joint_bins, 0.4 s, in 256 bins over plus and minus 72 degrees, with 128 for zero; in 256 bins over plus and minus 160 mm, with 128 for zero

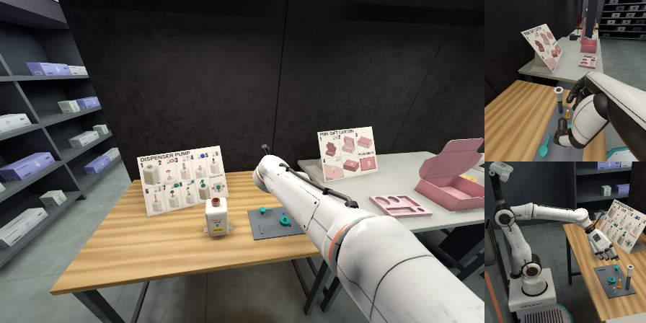R joints -2 -21 126 -67 63 111, 542 -119 937, 57 1 -82, 0 -100 -1, 27, tips 24 33 155, 23 100 156, 9 62 106, -14 57 94, -31 55 84. Torso joints 280. Base. Camera 30 143 1374, 87 -13 -48, -14 -99 0

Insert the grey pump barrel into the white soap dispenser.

142 134 134 111 113 164 51 128 128 128 128 128 128 128 128 128 128 128 128 128 128 128 128 128 128 128
